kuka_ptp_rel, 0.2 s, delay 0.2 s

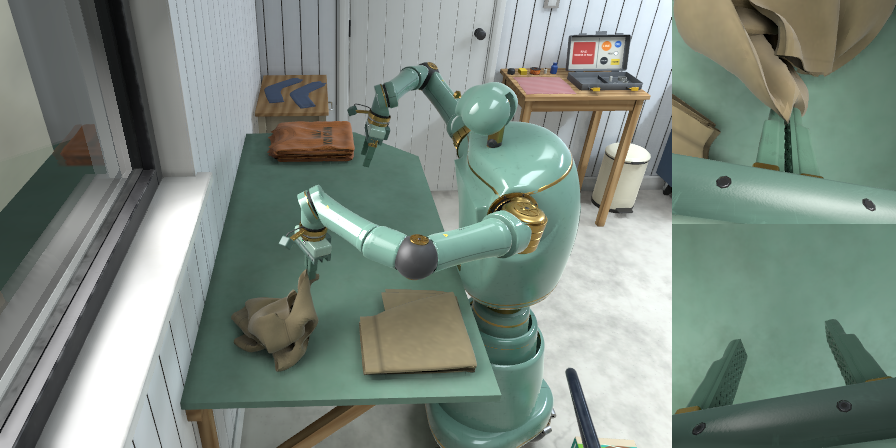R joints 151 65 -116 131 135 -102 94, 424 -272 242, 26 0 -97, 1 -100 0, 72. L joints 110 35 -93 84 127 -107 112, 595 198 148, 8 0 -100, 47 -88 4, 3. Torso joints 235. Base. Camera 554 1319 1039, -2 -83 -55, -100 2 0

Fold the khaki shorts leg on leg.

L: PTP_REL {A1 2.75, A2 0.59, A3 1.07, A4 2.17, A5 -0.32, A6 -0.70, A7 -0.24}
L: GRIP(4.8)
